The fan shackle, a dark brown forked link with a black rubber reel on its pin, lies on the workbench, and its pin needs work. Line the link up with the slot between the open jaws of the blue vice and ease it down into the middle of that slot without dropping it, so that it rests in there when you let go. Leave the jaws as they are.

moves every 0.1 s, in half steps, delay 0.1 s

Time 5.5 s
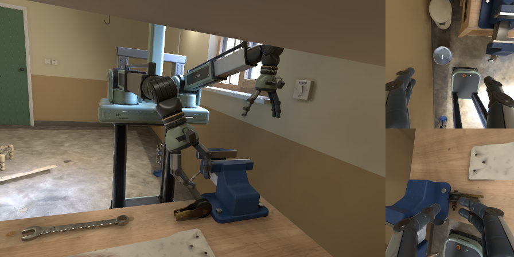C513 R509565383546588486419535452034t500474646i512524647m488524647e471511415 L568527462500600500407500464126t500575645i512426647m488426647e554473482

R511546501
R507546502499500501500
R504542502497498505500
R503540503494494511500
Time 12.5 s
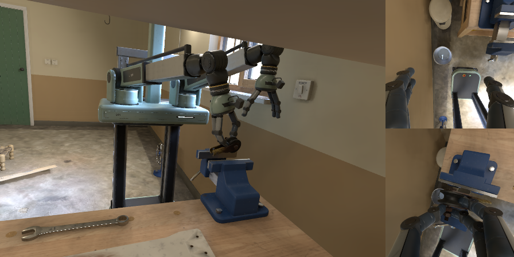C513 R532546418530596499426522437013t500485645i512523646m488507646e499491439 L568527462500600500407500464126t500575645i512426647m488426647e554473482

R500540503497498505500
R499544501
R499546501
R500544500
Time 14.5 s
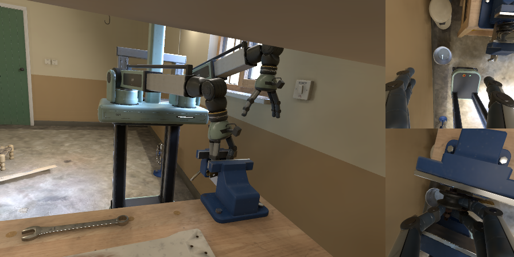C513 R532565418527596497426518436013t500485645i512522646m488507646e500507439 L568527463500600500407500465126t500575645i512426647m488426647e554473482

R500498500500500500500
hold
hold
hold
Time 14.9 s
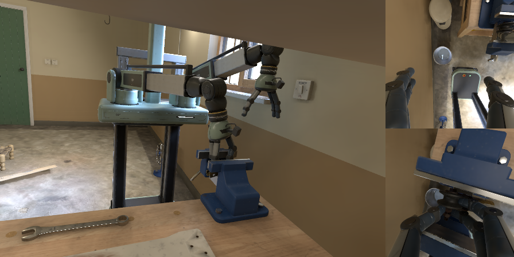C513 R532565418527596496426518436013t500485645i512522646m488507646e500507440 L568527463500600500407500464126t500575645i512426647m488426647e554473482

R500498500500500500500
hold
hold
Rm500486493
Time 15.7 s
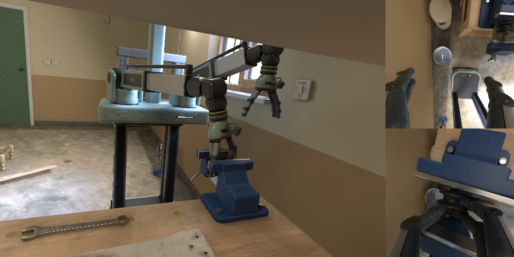C513 R532565418527596496426518436014t500484645i512522646m488508647e500507440 L568527462500600500407500464126t500575645i512426647m488426647e554473482

Rt500497500i500504500m500503500
Ri500503500
hold
Ri500502500
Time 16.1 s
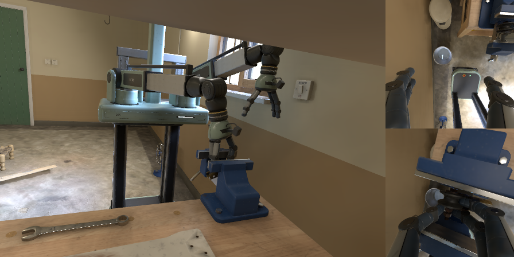C513 R532565418527596496426518436019t500481645i512524646m488510647e500507440 L568527462500600500407500464126t500575645i512426647m488426647e554473482

Rt500500499i500502500
hold
R499500501i500502500
R499498501503500500500
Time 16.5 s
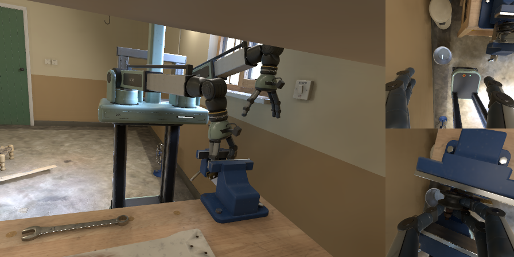C513 R532565418527596496426518436020t500481645i512525646m488511647e500507440 L568527462500600500407500464126t500575645i512426647m488426647e554473482

R499494501
R500490500i500502501m500500499
R497484500500500500500
R497478500
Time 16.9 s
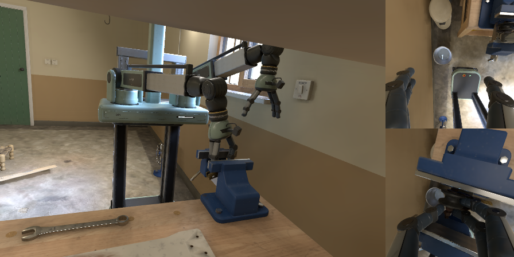C513 R532565418527596498426519436021t500481644i512527646m488511647e500507439 L568527462500600500407500464126t500575645i512426647m488426647e554473482

R497472500
R497468500
R497462500i500499499
R496454498t500499501i500497500m500509501
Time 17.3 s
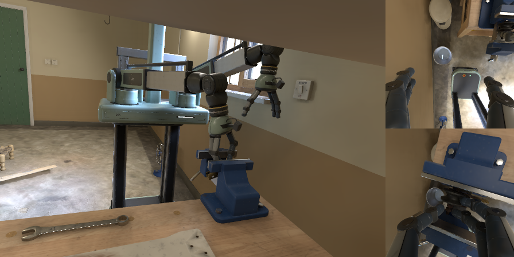C513 R532561418527596497426519436021t500481644i512527646m488511646e499504439 L568527462500600500407500464126t500575645i512426647m488426647e554473482

R496446498t500498501i500495500
R495438497i500493500m500507500
R493428498i500495500
R493422498
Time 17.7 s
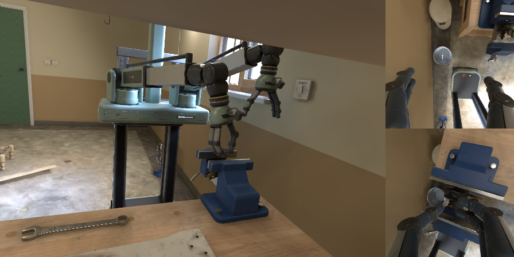C513 R531552418527596497426519436024t500480645i512522646m488519647e499497439 L568527462500600500407500464126t500575645i512426647m488426647e554473482

R493416498
R493420498
R493424498
R496436498
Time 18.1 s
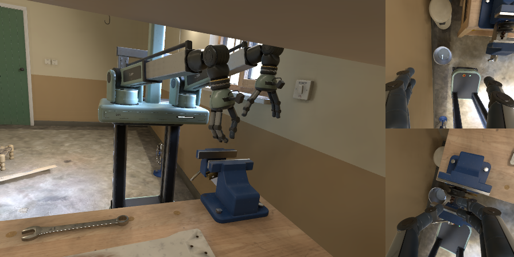C513 R530540418527596497426519436023t500480645i512520646m488519646e498487439 L568527462500600500407500464126t500575645i512426647m488426647e554473482

R496448498
R497464500
hold
hold
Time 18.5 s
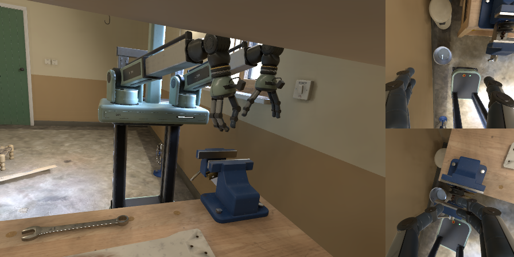C513 R530532417527596497426519436023t500480645i512520646m488520646e498479438 L568527462500600500407500464126t500575645i512426647m488426647e554473482

hold
hold
hold
hold
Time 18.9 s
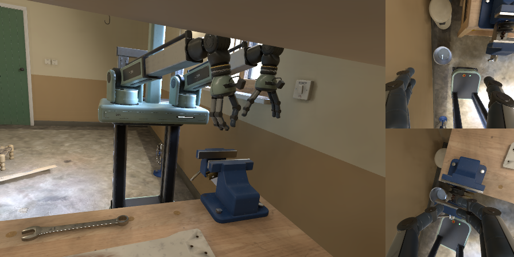C513 R530532417527596497426519436023t500480645i512520646m488520646e498478438 L568527462500600500407500464126t500575645i512426647m488426647e554473482

hold
hold
hold
hold
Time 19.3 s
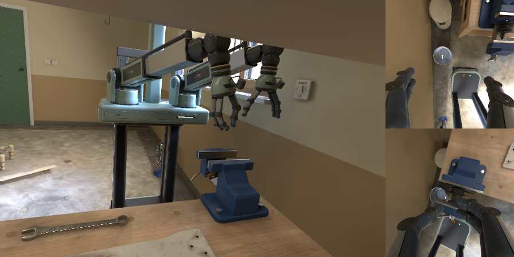C513 R530532417527596497426519436023t500480645i512520646m488520646e498478438 L568527462500600500407500464126t500575645i512426647m488426647e554473482

done
